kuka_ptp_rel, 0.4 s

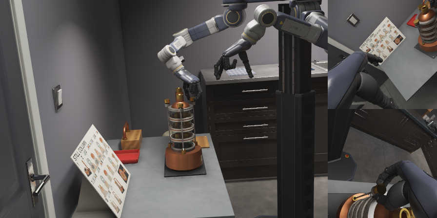R joints 54 70 -98 85 108 -79 -91, 404 -175 330, 0 -1 -100, -47 88 -1, 19, tips 13 30 124, 25 62 125, 6 65 125, -10 41 57, -22 41 52. L joints 59 71 -67 92 85 -79 -23, 513 229 491, 0 0 -100, -64 77 0, 96, tips 15 12 123, 24 -106 124, 6 -106 125, -10 -41 66, -21 -39 60. Torso joints 809. Base. Camera 1533 1309 753, -53 -81 -24, -83 56 -8

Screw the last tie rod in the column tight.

R: PTP_REL {A1 15.50, A2 -0.76, A3 -7.14, A4 16.86, A5 -15.03, A6 24.87, A7 41.71}
R: GRIP(4.1)
R: SET_index({index_x -0.4, index_y 1.1, index_z -0.2})
R: SET_middle({middle_x -0.1, middle_y 1.1, middle_z 0.0})
R: SET_ring({ring_x 0.1, ring_y 2.4, ring_z -1.4})
L: PTP_REL {A1 -0.12, A2 0.08, A3 0.04, A4 -0.17, A5 0.04, A6 -0.02, A7 -0.03}
